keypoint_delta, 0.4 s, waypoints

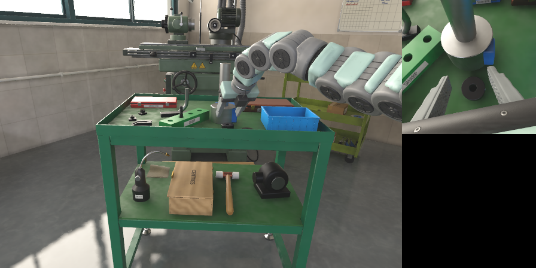R 101 258 896, -16 75 64, 97 0 24, 60. Base. Camera 316, 1 35 93, 100 -2 0

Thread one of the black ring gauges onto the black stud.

R499537502500499501500499500 B500500500
